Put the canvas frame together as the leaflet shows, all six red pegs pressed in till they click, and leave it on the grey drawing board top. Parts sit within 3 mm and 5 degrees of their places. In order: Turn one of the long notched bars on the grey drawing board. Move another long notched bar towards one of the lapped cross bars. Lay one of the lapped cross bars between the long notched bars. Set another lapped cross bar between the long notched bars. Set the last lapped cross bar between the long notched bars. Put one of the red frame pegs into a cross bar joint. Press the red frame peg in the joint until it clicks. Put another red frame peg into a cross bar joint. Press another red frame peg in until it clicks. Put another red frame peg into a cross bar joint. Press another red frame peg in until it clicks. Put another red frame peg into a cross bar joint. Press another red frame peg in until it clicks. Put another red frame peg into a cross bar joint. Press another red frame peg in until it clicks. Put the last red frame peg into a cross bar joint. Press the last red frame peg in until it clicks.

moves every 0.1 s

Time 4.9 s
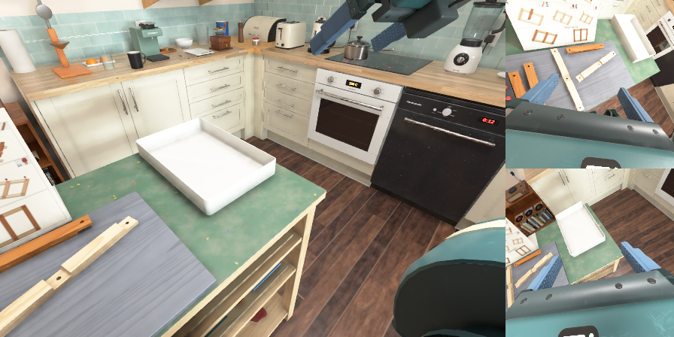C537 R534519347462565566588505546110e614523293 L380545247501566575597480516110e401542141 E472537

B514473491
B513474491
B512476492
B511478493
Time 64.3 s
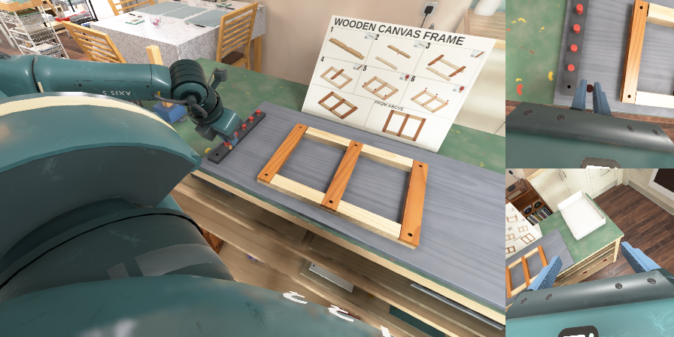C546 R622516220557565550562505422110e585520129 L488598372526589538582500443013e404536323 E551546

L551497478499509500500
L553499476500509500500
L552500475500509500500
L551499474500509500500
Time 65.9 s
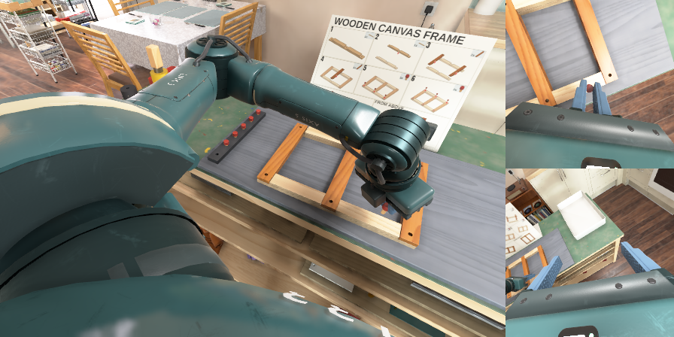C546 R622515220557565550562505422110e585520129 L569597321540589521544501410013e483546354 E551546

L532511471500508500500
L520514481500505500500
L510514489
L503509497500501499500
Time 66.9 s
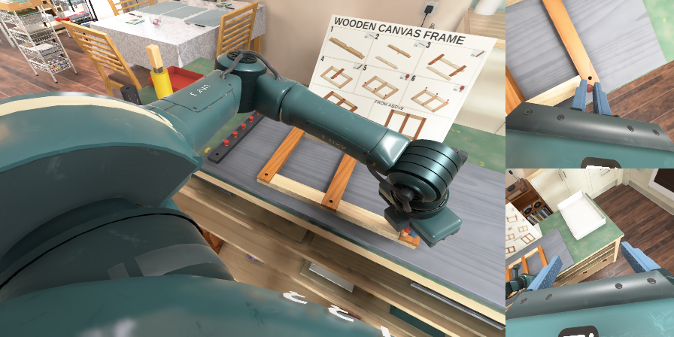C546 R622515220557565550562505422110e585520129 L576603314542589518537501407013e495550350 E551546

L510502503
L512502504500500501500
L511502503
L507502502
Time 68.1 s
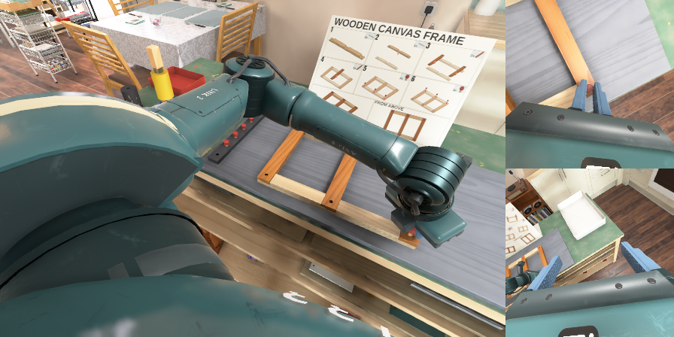C546 R622515220557565550562505422110e585520129 L581607316542589518537502407013e498551349 E551546

hold
hold
hold
L499506500
L499509500500499500510
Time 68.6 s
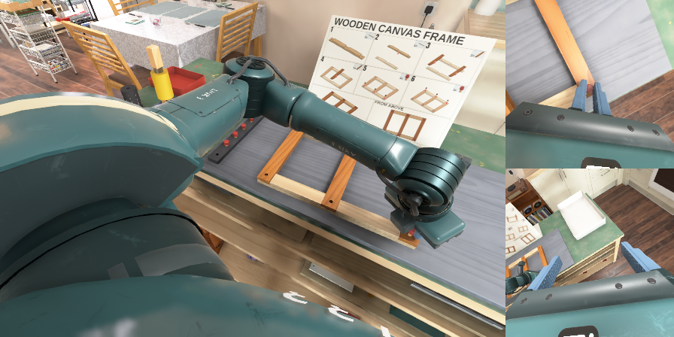C546 R622515220557565550562505422110e585520129 L581608316542589518537502407013e498552349 E551546

L499508500500499500509
hold
hold
L501499501
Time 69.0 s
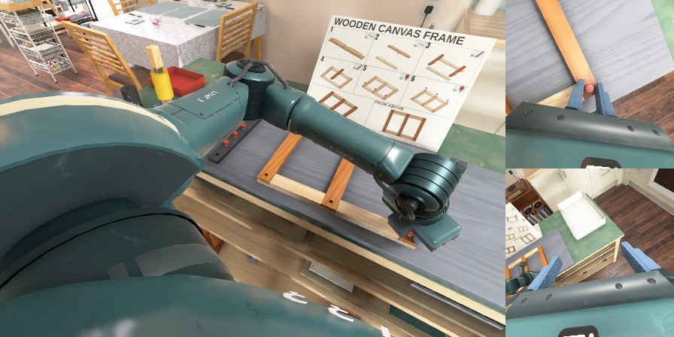C546 R622515220557565550562505422110e585520129 L581610316541589519538502408022e498553349 E551546

L501491501
L501482500
L501485500
L502494501
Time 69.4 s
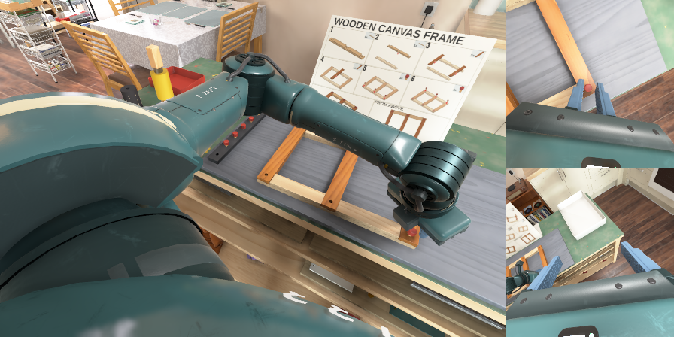C546 R622515220557565550562505422110e585520129 L581605316541589519538502408022e498550349 E551546

hold
L502500500
hold
L500500500500500500478
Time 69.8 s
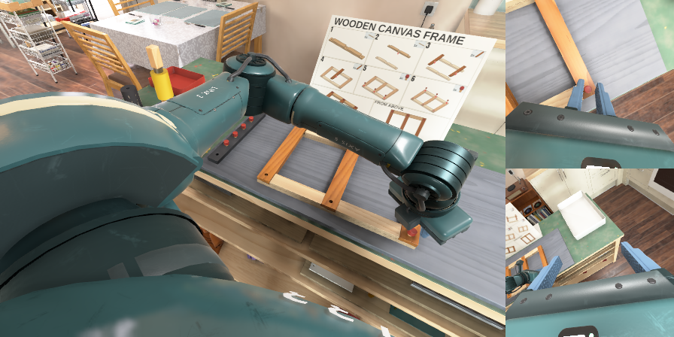C546 R622515220557565550562505422110e585520129 L582605316541589519538502408022e498550349 E551546

hold
hold
hold
hold
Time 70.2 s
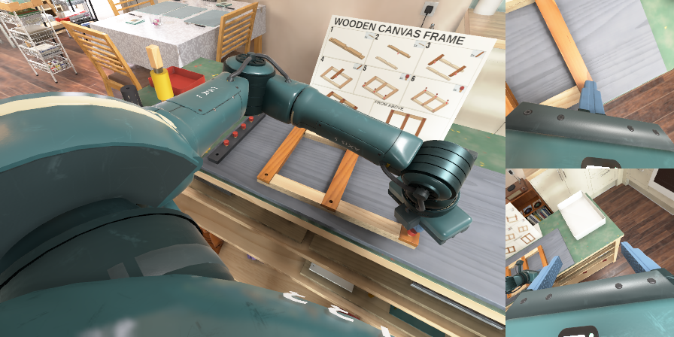C546 R622515220557565550562505422110e585520129 L582605316541589519538502408000e498550349 E551546

hold
L500502500
L500505500
L500508500
L500510500
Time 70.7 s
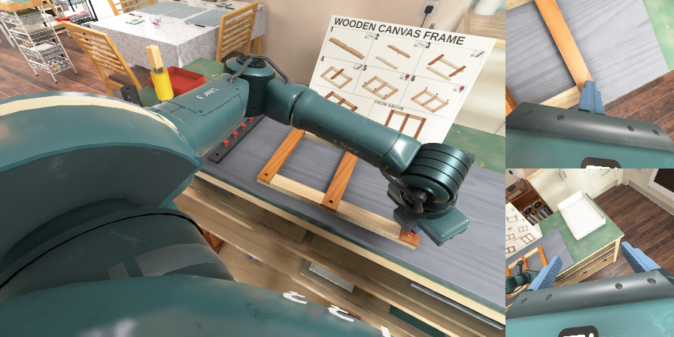C546 R622515220557565550562505422110e585520129 L582606316542589519538502408000e498551349 E551546

L500513500
L499516500
L499516500
hold
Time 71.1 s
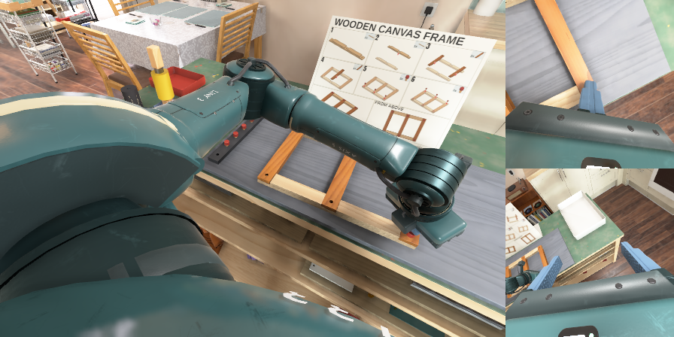C546 R622515220557565550562505422110e586520130 L582607316543588519538502408000e498552349 E551546

L500513500499500502500
hold
hold
L500506500
L500499500
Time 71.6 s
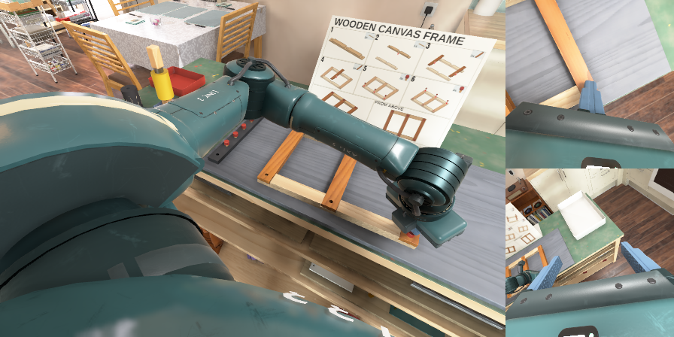C546 R622515220557565550562505422110e585520129 L582607316541589519538502408000e498552349 E551546

L499488501
L497478503500500500526e496487504
L487477510500498500500e486484508
L476483517500495500500
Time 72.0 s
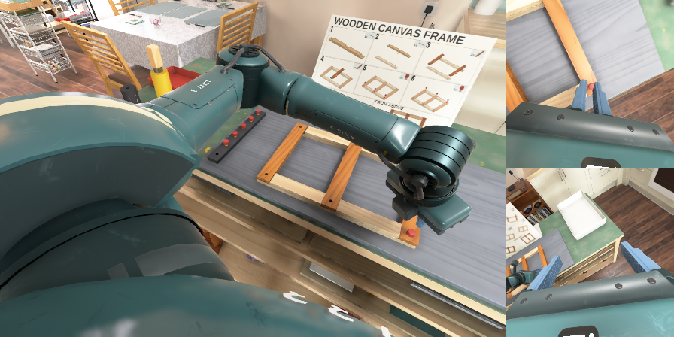C546 R622515220557565550562505422110e585520129 L578600319541589519540502408017e496548350 E551546

L466489525500493500500
L459494530500492500500
L456497533500492500500
L455500532499492501500
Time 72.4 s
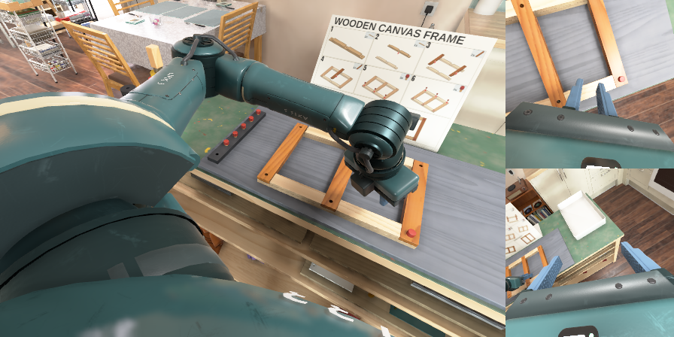C546 R622515220557565550562505422110e585520129 L561597331539589523550501413026e478546355 E551546

L455501532499491501500e449493502
L456501532500491501500
L456500532500491500500
L456500532500492500500
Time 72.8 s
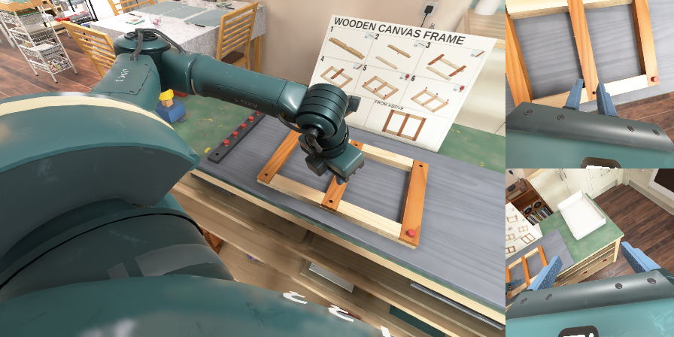C546 R622515220557565550562505422110e585520129 L542597344535589527561500420026e455543355 E551546

L455500533500492500500
L455501533500491501500
L455501532500491501500
L456501532500491500500
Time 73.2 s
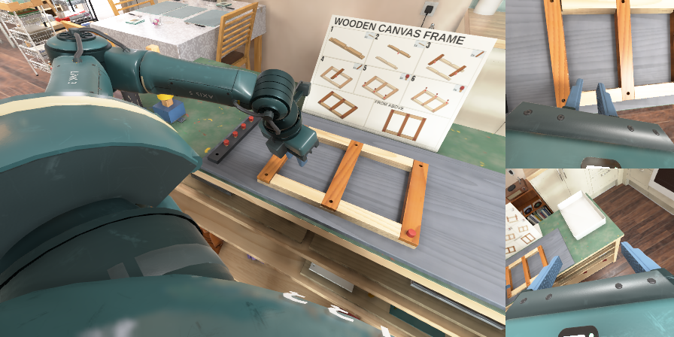C546 R622515220557565550562505422110e585520129 L523598357531590531570500428026e434541348 E551546

L455500532500491500500
L455500533500491500500
L455500533500492501500
L455501533500492501500
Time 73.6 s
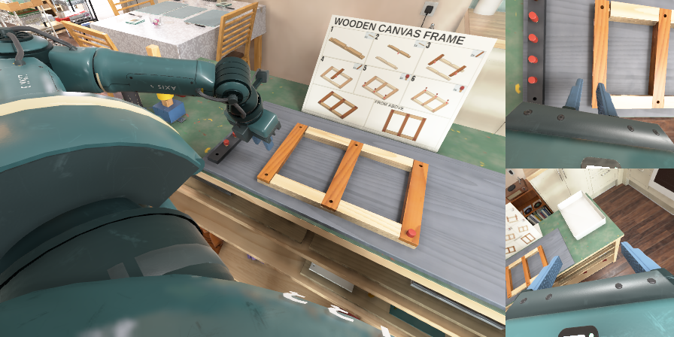C546 R622515220557565550562505422110e585520129 L505598371527590534578500437026e418538338 E551546

L455501533500491500500e474497478
L456503532500491500500
L459507530500492500500
L464512525500493501500
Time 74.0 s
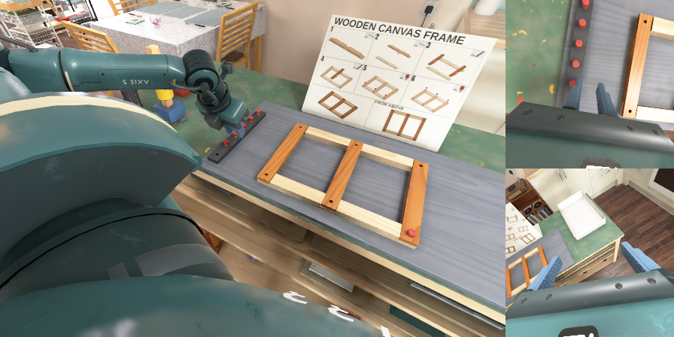C546 R622515220557565550562505422110e585520129 L487600383523590537585500447026e409537330 E551546

L475514517
L488513508501498500500
L496508503
L499503501500499500500
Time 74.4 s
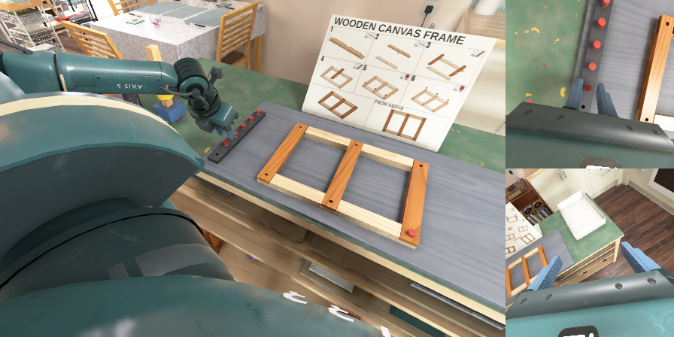C546 R622515220557565550562505422110e585520129 L482604387522590538586500450026e408536328 E551546

hold
hold
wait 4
L501500500
hold
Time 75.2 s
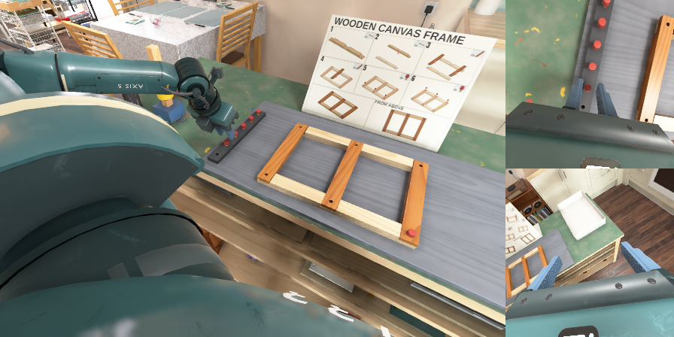C546 R622515220557565550562505422110e585520129 L482604387522590538587500450026e408536328 E551546

hold
hold
L500506500
L500512499
L500515499
